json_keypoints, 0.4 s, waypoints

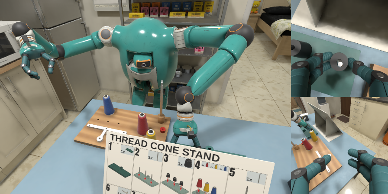R 556 -264 1127, 48 69 -54, 82 -57 0, 34, tips 0 -26 146, 12 25 147, -12 25 147. L 592 331 860, 43 14 -89, 29 -96 0, 29, tips 0 24 145, 12 -22 147, -12 -23 147. Base. Camera 962 313 1409, -75 -27 -60, -30 95 -4
{"right": {"points": [498.0, -347.4, 1191.6, 533.5, -248.7, 1127.3, 578.0, -279.5, 1127.4], "thumb": [0.0, -26.3, 145.9], "index": [11.5, 25.0, 146.5], "middle": [-11.5, 24.8, 146.6]}, "left": {"points": [540.2, 314.3, 966.7, 599.0, 307.1, 859.4, 584.6, 354.1, 859.6], "thumb": [0.0, 23.9, 145.4], "index": [11.5, -21.8, 146.5], "middle": [-11.5, -23.0, 147.0]}, "base": [0.0, 0.0, 0.000]}

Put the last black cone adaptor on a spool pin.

{"right": {"points": [497.8, -347.5, 1191.4, 533.3, -248.7, 1127.2, 577.8, -279.5, 1127.3], "thumb": [0.0, -26.3, 146.0], "index": [11.5, 24.6, 146.9], "middle": [-11.5, 25.1, 146.9]}, "left": {"points": [539.7, 313.9, 963.1, 596.5, 313.5, 856.0, 586.2, 346.7, 856.1], "thumb": [0.0, 15.1, 142.6], "index": [11.5, -15.9, 145.4], "middle": [-11.5, -15.0, 145.0]}}
